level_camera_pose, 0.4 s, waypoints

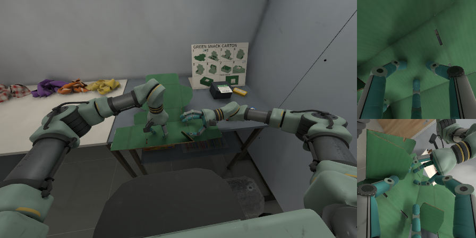R 32 444 393, -96 22 -14, -24 -49 84, 86, tips 0 -51 147, 44 26 146, -45 25 147. L -92 485 376, 0 100 0, -99 0 -14, 46, tips 0 31 147, 27 -16 147, -27 -16 147. Base. Head -8 46. Camera 1303, 0 72 69, 100 0 0
R508611348404522486476451584086t500500500i500500500m500500500 L477621344500600500401500486046t500500500i500500500m500500500 B500500500 E500500

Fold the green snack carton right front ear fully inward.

R508611348403522486477451584000t500542487i453472479m548474479 L477624344500600500401500486056t500501500i505496502m495497502
